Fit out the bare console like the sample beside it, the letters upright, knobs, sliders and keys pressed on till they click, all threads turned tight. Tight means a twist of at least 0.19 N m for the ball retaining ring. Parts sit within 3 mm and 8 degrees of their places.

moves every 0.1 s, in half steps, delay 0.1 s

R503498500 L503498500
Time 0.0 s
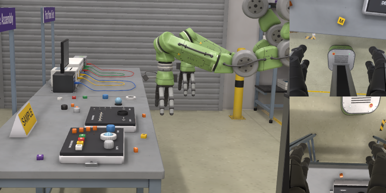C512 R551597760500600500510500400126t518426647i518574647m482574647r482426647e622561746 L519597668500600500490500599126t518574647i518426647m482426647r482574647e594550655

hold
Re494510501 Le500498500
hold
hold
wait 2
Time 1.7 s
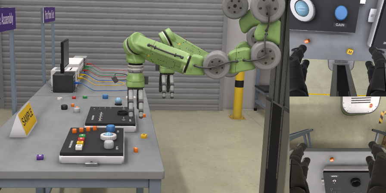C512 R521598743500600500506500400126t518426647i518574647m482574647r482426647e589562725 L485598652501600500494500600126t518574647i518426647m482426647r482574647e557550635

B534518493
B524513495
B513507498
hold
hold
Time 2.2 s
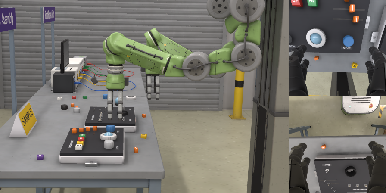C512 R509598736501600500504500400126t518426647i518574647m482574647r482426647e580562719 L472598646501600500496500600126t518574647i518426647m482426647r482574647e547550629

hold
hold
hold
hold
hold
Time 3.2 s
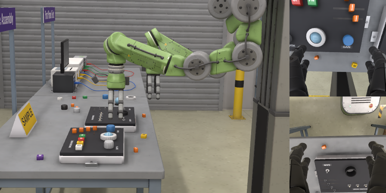C512 R510597737500600500504500400126t518426647i518574647m482574647r482426647e580562719 L473597647500600500496500600126t518574647i518426647m482426647r482574647e546550629

R493500458500466503500t500512500i500489500m500489500r500512500 L490500431500484500500
R492498443500454503500t500510500i500489500m500489500r500511500 L492500413500478500500
R491498427499442502500t500507500i500489500m500489500r500511500 L496498396500474500500
R490498419499434502500t500505500i500489500m500489500r500511500 L500498387500472500500
R488498415498428503500t500505500i500489500m500489500r500511500e496488499 L506498383500472500500e499502477
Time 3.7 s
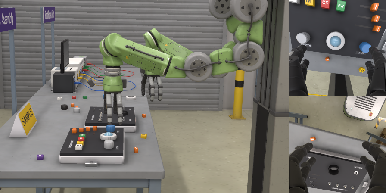C512 R507597724499600500542500409099t518441647i518557647m482557647r482444647e580562719 L471597626501600501478500598126t518574647i518426647m482426647r482574647e546550621

R486498413496428505500t500506500i500489500m500489500r500511500 L510500384499472502500e504502461
R486498413496428502500t500507500i500489500m500489500r500511500 L516500383499470502500
R488500415496428502500t500508500i500489500m500489500r500511500 L523500383498470499500
R489498413496428502500t500509500i500489500m500489500r500511500 L528496387498470499500
R491498414496428502500t500509500i500488500m500488500r500512500 L534498389497472500500
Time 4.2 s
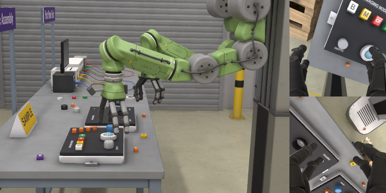C512 R504598701498600497589500454072t518452647i518540647m482540647r482461647e576559718 L474598596500600501453499588126t518574647i518426647m482426647r482574647e548550611

R491498414496428502500t500509500i500488500m500488500r500512500 L541500392497472500500
R489498416494428501500t500510500i500488500m500488500r500511500 L547498394498470499500
R491498414494428501500t500512499i500494499m500494499r500506499 L553498395500470500500
R491498414494430501500t500512499i500496499m500496499r500504499 L557498398500470500500
R491498414496428499500t500504499i500492498m500492498r500508498 L563500403498470499500
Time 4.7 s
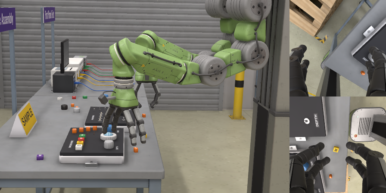C512 R501597678501600494599500517040t518469647i518525647m482525647r482475647e567556712 L485598568500600501432499573126t518574647i518426647m482426647r482574647e553550602

R492498415496428499500t500517495i500472489m500472489r500528489 L566498405498470499500
R492498415496428499500t500503501i500501501m500501501r500500501 L573498410498470499500
R494498416496428499500t500501502i500509503m500509503 L578496413497472500500
R494500416496428499500 L583498419497472500500
R494502416496428499500 L588498423498470499500
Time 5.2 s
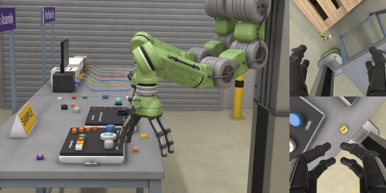C512 R499598655507600494568499574026t518477647i518520646m482520646r482481646e556551701 L504597543499600501415499552126t518574647i518426647m482426647r482574647e560551595

R494510416497430498500 L592500428500470497500
R494516416497428498500 L594498432498470499500
R493528421498428499500r500499500 L599498438500470500500
R494538429498430499500 L603498443500470500500
R497548446498436499500 L605498450498470499500
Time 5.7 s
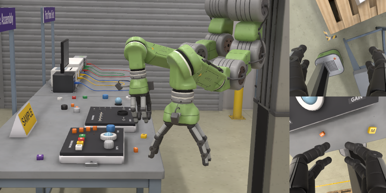C512 R497602634512599500509499600030t518477647i518523647m482523647r482477647e545545685 L528598525499600501404499527126t518574647i518426647m482426647r482574647e568551590

R497552463498444499500 L606498456498470499500
R498550482498456499500 L597498464500474497500
R500540493497464500500 L585498475500478497500
R500530500497476500500 L561498485498484499500
R499518502497484500500 L543498492500488500500
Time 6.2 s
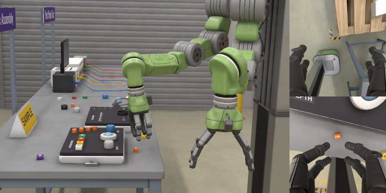C512 R497614626513599505466500594030t518477647i518523647m482523647r482477647e542545678 L552598515500600500400500504126t518574647i518426647m482426647r482574647e575551587

R499508504 L522498496
hold
hold
hold
hold
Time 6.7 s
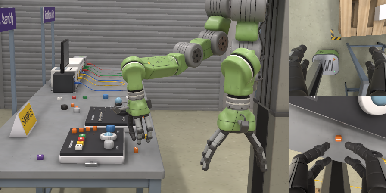C512 R497616626513599505462500593030t518477647i518523647m482523647r482477647e542545679 L556598514500600501400500501126t518574647i518426647m482426647r482574647e576551587

hold
L502496504
R504498505
L502496504
hold
hold
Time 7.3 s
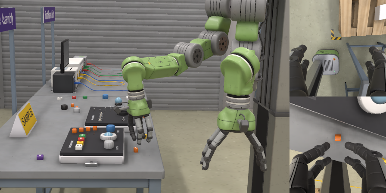C512 R497616626513599505462500593030t518477647i518523647m482523647r482477647e542546679 L556597514500600501400500501126t518574647i518426647m482426647r482574647e576551587

hold
R500516500t500506500i500495500m500495500r500506500
R497532500502502501500
R498536503t500506500i500495500m500495500r500506500
R499526502500502500500t500506500i500495500m500495500r500506500
R502516504t500506500i500495500m500495500r500506500
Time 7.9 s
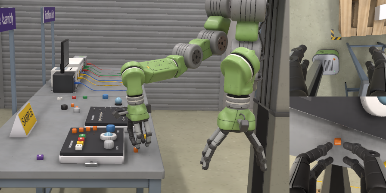C512 R496622626513599506463499593018t518483647i518518647m482518647r482483647e541547678 L556597514500600501400500501126t518574647i518426647m482426647r482574647e576551587

R500508503t500506500i500495500m500495500r500506500
Rt500501500i500499500m500495500r500506500
R503500502t500500499i500500499m500495500r500506499 L503498502
R503500502m500495500r500506499
Rm500495500r500505500
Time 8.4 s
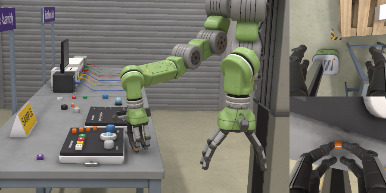C512 R496624626513599505464500593014t518486647i518517647m482511647r482492647e541547678 L556597514500600501400500501126t518574647i518426647m482426647r482574647e576551587

Rm500495500
Rt500510496i500487495m500487494r500512494
Rt500527485i500463479m500465475r500534475
Rt500539472i500449458m500452453r500548452
Rt500541468i500446451m500450447r500549446
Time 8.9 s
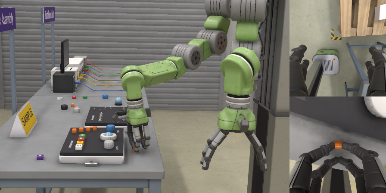C512 R496624626513599505464500593009t518489646i518515646m482506646r482496646e541547678 L556597514500600501400500501126t518574647i518426647m482426647r482574647e576551587

hold
Rt500539469r500549447
R502496501i500446451r500549448
R502492501t500538470
R502480504500506500500
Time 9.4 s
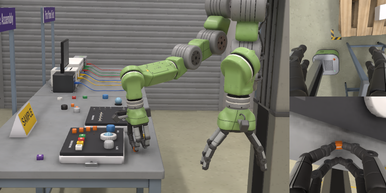C512 R496624626513599505464500593008t518491645i518515645m482505645r482497645e541547678 L556597514500600501400500501126t518574647i518426647m482426647r482574647e576551587

R501464508500512500500
R496444522499522502500
R492434541500530500500
R482432573500540500500
R473440599500548500500
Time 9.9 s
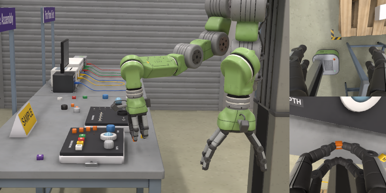C512 R495612632513599502481500598008t518491645i518515645m482505645r482497645e543547685 L556597514500600501400500501126t518574647i518426647m482426647r482574647e576551587

R470458617501552498500
R467472624501552498500
R466484626501552498500
R466492626501552498500
R466498626501550498500
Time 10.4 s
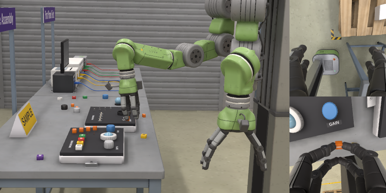C512 R486603661513599495526501596008t518491645i518515645m482505645r482497645e546549702 L556597514500600501400500501126t518574647i518426647m482426647r482574647e576551587

R466500629503552500500
R467498627503552500500
R467500627501552498500
R466500626500550500500
R466500626502550501500
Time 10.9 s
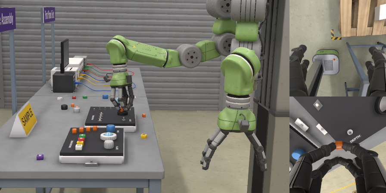C512 R477603693511599490567501575008t518491644i518515645m482505645r482497645e545551714 L556597514500600501400500501126t518574647i518426647m482426647r482574647e576551587

R466498626502550501500t500538471i500445449
R467500624502550501500
R467502624503550500500
R468504623503550500500
R471506612502546501500
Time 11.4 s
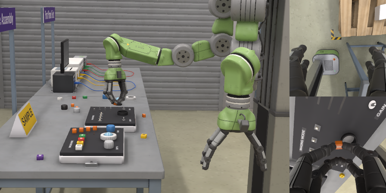C512 R467603725505599487593500538008t518491644i518515645m482505645r482497645e539550725 L556597514500600501400500501126t518574647i518426647m482426647r482574647e576551587

R476510598502540501500
R482514576500532500500
R486518557502526501500
R493520534502518501500
R497516518502512501500
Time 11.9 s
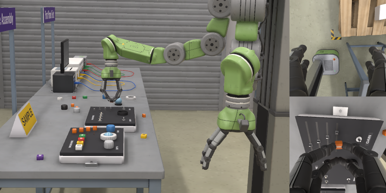C512 R461607746501599486600500508008t518491644i518515645m482505645r482497645e534551733 L556597515500600501400500501126t518574647i518426647m482426647r482574647e576551587

R500510507
hold
hold
Rt500537472
hold
hold
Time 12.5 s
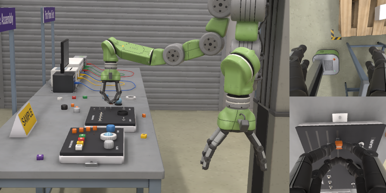C512 R461609747501599486600500504008t518491645i518515645m482505645r482497645e534551733 L556597514500600501400500501126t518574647i518426647m482426647r482574647e576551587

hold
R503498500
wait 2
R502500501
hold
R500504500500502500500
R497514500500504500500
R497520500499504502500
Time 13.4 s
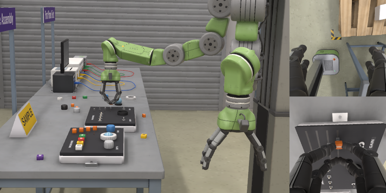C512 R460610747501599486600500503008t518491645i518515645m482505645r482497645e534552733 L556597514500600501400500501126t518574647i518426647m482426647r482574647e576551587

R499520502
R502518501
R502516501500500500500
R503522500
R502522501
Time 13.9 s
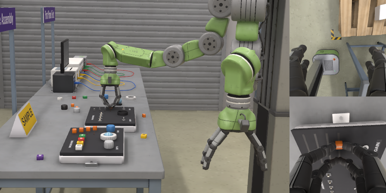C512 R460614747500599486600500501008t518491644i518515645m482505645r482497645e534553733 L556597514500600501400500501126t518574647i518426647m482426647r482574647e576551587

R503528500
R503530500t500538470i500446452
hold
R504518501
R504506501
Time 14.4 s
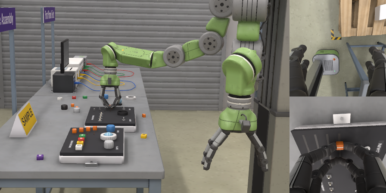C512 R460615747499599487600501501008t518493643i518517644m482505645r482497645e533553733 L556598514499600501400499501126t518574647i518426647m482426647r482574647e576551587

R504496501
R504492501
R504492501
hold
hold
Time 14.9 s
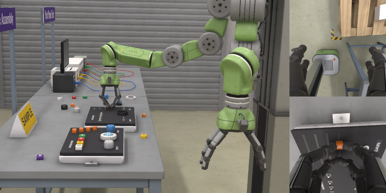C512 R460614747500599486600500502008t518492644i518516645m482505645r482497645e534553733 L556597515500600501400500501126t518574647i518426647m482426647r482574647e576551587

R503494500
Rt500521488i500466482m500468479r500531478
R503496500t500501500i500499500m500499500r500501500
R503498500t500499500i500501500m500501500r500499500
Rt500499499
R503498500t500499499i500501499m500501499r500499499
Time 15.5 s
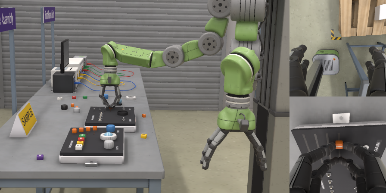C512 R460614747500599486600500502013t518489645i518518646m482508646r482494646e534553733 L556597515500600501400500501126t518574647i518426647m482426647r482574647e576551587

R502496501t500499499i500502499m500501499r500499499
R502490501t500490500i500509500m500512500r500488500
R502482501t500488502i500509501m500513501r500485501
R503468502t500492502i500506501m500512501r500486501
R503452502i500501501r500492501
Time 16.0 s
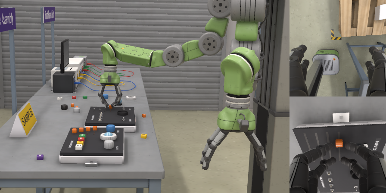C512 R460611747500599486600500502032t518478645i518526646m482519646r482483646e534552733 L556597514500600501400500501126t518574647i518426647m482426647r482574647e576551587

R503446502t500500501i500498501
R503446500i500497500
R503460500i500497500
hold
hold
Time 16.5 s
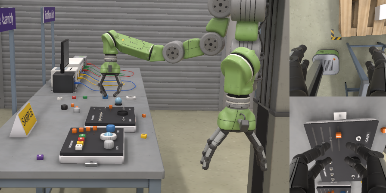C512 R460600747500599486600501502031t518477647i518524646m482523646r482478647e534548733 L556597514500600501400500501126t518574647i518426647m482426647r482574647e576551587

hold
hold
R502498501 B500498500
B501491500
B501481500
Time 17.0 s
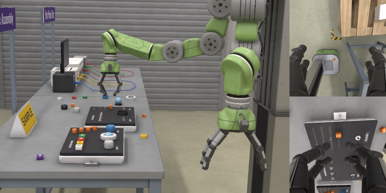C512 R460599747500599486600500502030t518477647i518523646m482523646r482477647e533548735 L556598515500600501400500501126t518574647i518426647m482426647r482574647e576551588

B502470500
B502460500
B503451500
B503445500
B503440501
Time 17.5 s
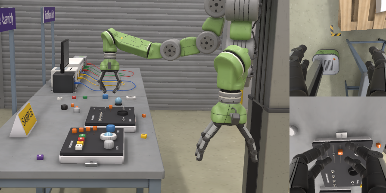C512 R458600769500599486600500502030t518477647i518523646m482523646r482477647e531548756 L554597537500600501400500501126t518574647i518426647m482426647r482574647e574551610

B503436501
B503434501
B504433500
B504434500
B503438500
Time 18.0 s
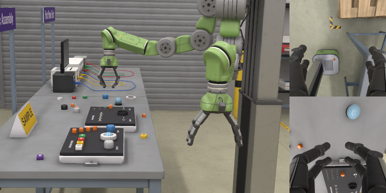C512 R455600803500599486600500502030t518477647i518523646m482523646r482477647e528548789 L551597571500600501400500501126t518574647i518426647m482426647r482574647e571551643

B503442500
B503448500
B502456500
B502465500
B501474500
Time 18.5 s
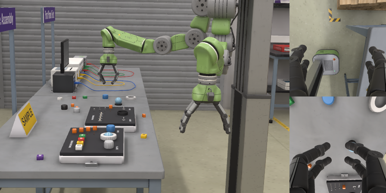C512 R452600829500599485600500502030t518477647i518523646m482523646r482477647e525548815 L549597597500600500400500501126t518574647i518426647m482426647r482574647e569551668

B501484500
hold
hold
hold
hold
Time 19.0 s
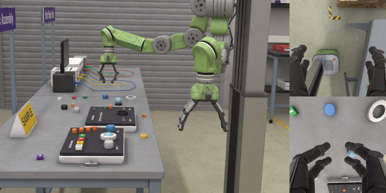C512 R452600832500599486600500502030t518477647i518523646m482523646r482477647e525548819 L548597600500600501400500501126t518574647i518426647m482426647r482574647e568551672

hold
hold
hold
hold
hold
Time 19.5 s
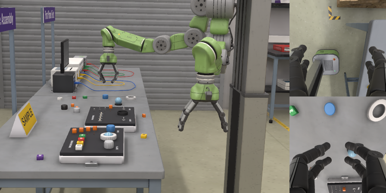C512 R452600832500599486600500502030t518477647i518523646m482523646r482477647e525548819 L548597600500600500400500501126t518574647i518426647m482426647r482574647e568551672

hold
R511498485500492500500
R521498471500480500500
R538500448500466500500
R550500430500454500500
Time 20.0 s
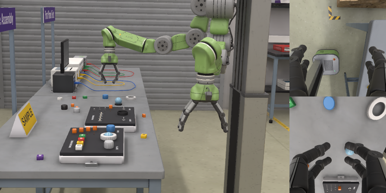C512 R455600826502599486599500515030t518477647i518523646m482523646r482477647e529549816 L548597600500600501400500501126t518574647i518426647m482426647r482574647e568551672

R564500408500442500500
R572498394500432500500
R575498386498426499500
R575500386500426497500
R578502386500426497500
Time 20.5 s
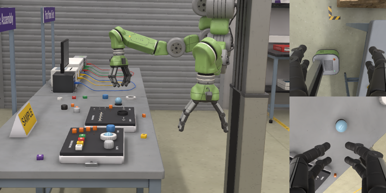C512 R473599799509599490574500568030t518477647i518523646m482523646r482477647e544550805 L548597600500600501400500501126t518574647i518426647m482426647r482574647e568551672

R577502387498426499500
R577500387498426499500
R578502386498426499500
R577512387498426499500
R574524391498426499500
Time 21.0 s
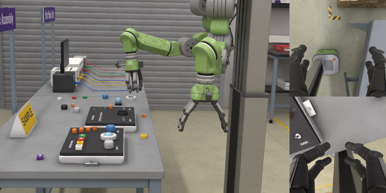C512 R493600770513599498517499599030t518477647i518523646m482523646r482477647e556549798 L548597600500600501400500501126t518574647i518426647m482426647r482574647e568551672

R564542405498432499500
R550556428498442499500
R534562453498454499500
R519558474498464499500
R510544490498474499500
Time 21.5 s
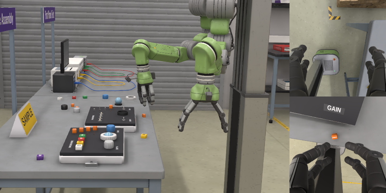C512 R504614754513599505469499595030t518477647i518523646m482523646r482477647e559553795 L548597600500600501400500501126t518574647i518426647m482426647r482574647e568551672

R505530496497484500500
R502514501497492500500
R502504501
hold
hold
R502514504t500505500i500496500m500495500r500505500
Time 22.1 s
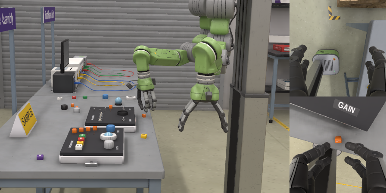C512 R504618753513599505461500592030t518477647i518523646m482523646r482477647e559555795 L548597600500600501400500501126t518574647i518426647m482426647r482574647e568551672

R501528506500502500500
R501530506t500505500i500496500m500495500r500505500
R500520503t500505500i500496500m500495500r500505500
R500512503t500505500i500496500m500495500r500505500
R502506501t500505500i500496500m500495500r500505500
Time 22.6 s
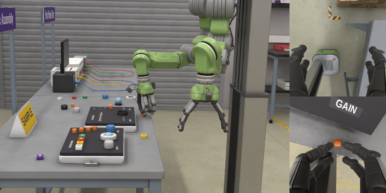C512 R504623753513599505462500592017t518485647i518518646m482516647r482484647e559557795 L548597600500600501400500501126t518574647i518426647m482426647r482574647e568551672

Rt500505500i500496500m500495500r500505500
Rt500500499i500501500m500495500r500505500
R503500502t500499500m500495500r500505500
Rm500495500r500505500
Rm500495500r500505500
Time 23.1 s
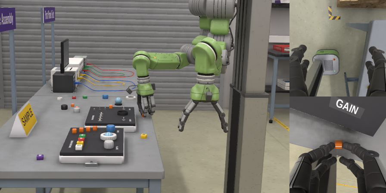C512 R504624753513599505462500592015t518487647i518518647m482509647r482491647e559557795 L548597600500600501400500501126t518574647i518426647m482426647r482574647e568551672

R500500503t500509497i500488496m500489495r500511495
Rt500527485i500463480m500466477r500534476
R502500501t500539472i500449459m500452454r500548453
Rt500541466i500446451m500450446r500550446
Rt500540468m500451448r500549448
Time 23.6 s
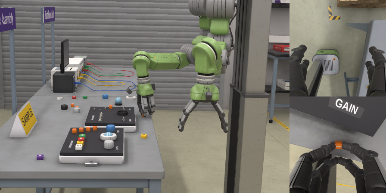C512 R504624753513599505462500592009t518490645i518515645m482505645r482496645e559558795 L548597600500600501400500501126t518574647i518426647m482426647r482574647e568551672

Rt500539469
R500496503t500538470
R500492503500502500500
R502482504500508500500
R501470506500514500500
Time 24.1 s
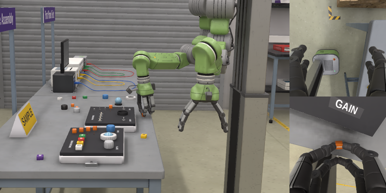C512 R504623753513599505463500593008t518491645i518516645m482504645r482496645e559557795 L548597600500600501400500501126t518574647i518426647m482426647r482574647e568551672

R495456516500526500500
R485446534500540500500
R474456563500554500500
R465478583500560500500
R464510580500558500500
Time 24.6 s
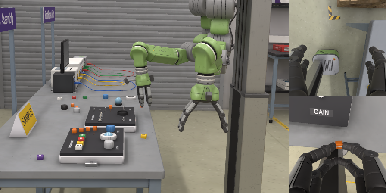C512 R500613762514599500496500600008t518491645i518516645m482504645r482496645e560555798 L548597600500600501400500501126t518574647i518426647m482426647r482574647e568551672

R471536563502552501500
R483548540503542500500
R493548520500534500500
R498536506500522500500
R502524504502514501500
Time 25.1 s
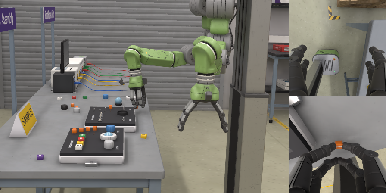C512 R494622774513599495535500594008t518491645i518516645m482504645r482496645e560560800 L548597600500600501400500501126t518574647i518426647m482426647r482574647e568551672

hold
hold
R502500501499500502500
R502500501t500538471i500446450
hold
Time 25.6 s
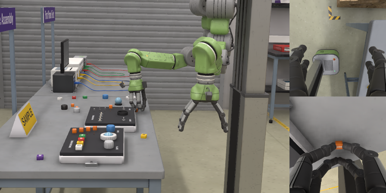C512 R495624774513599495539500592008t518491645i518516645m482504645r482496645e560561800 L548597600500600501400500501126t518574647i518426647m482426647r482574647e568551672

Rt500530480i500453466m500458464r500542464
Rt500511495i500481492m500483491r500517491
Rt500499500i500500501m500500501r500500501
Ri500501500m500501500r500499500
Rt500499499i500501500m500501499r500499499
Rt500499499i500501499m500501499r500499499
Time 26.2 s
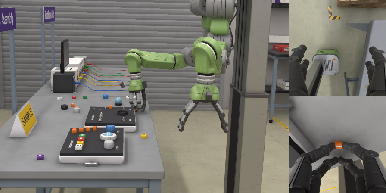C512 R495624774512599495539500592013t518488645i518518646m482507646r482493646e560561800 L548597600500600501400500501126t518574647i518426647m482426647r482574647e568551672

Rt500495500i500505500m500506500r500494500
Rt500488501i500511500m500514501r500486501
Rt500490501i500509500m500513501r500486501
Rt500495501i500503500m500510501
Ri500498500
